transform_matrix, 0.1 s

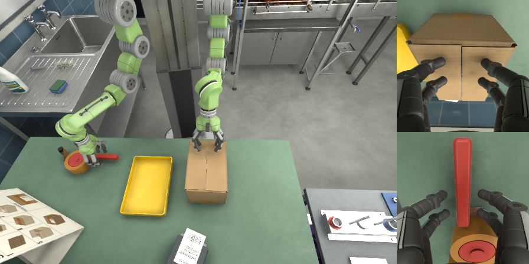R 410 -436 38, 0 0 -100, 99 -12 0, 48, tips 19 -32 146, 18 32 147, -18 32 146, -18 -32 147. L 505 94 176, 34 -7 -94, 17 98 -1, 55, tips 18 36 146, 18 -36 147, -18 -35 147, -18 35 147. Base. Camera 939 44 897, -58 2 -82, 10 99 -5
right matrix: 0.123 0.992 -0.002 0.410 0.992 -0.123 0.005 -0.436 0.005 -0.002 -1.000 0.038; gripper: 0.048; thumb: 0.019 -0.032 0.146; index: 0.018 0.032 0.147; middle: -0.018 0.032 0.146; ring: -0.018 -0.032 0.147
left matrix: -0.923 0.173 0.345 0.505 0.160 0.985 -0.067 0.094 -0.351 -0.006 -0.936 0.176; gripper: 0.055; thumb: 0.018 0.036 0.146; index: 0.018 -0.036 0.147; middle: -0.018 -0.035 0.147; ring: -0.018 0.035 0.147
base: 0.000 0.000 0.000

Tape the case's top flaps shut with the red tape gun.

right matrix: 0.124 0.992 0.000 0.411 0.992 -0.124 0.003 -0.437 0.003 0.000 -1.000 0.037; ring: -0.018 -0.032 0.146
left matrix: -0.924 0.174 0.341 0.504 0.163 0.985 -0.060 0.093 -0.346 0.001 -0.938 0.167; gripper: 0.071; thumb: 0.019 0.039 0.148; index: 0.018 -0.048 0.148; middle: -0.018 -0.036 0.147; ring: -0.018 0.036 0.147
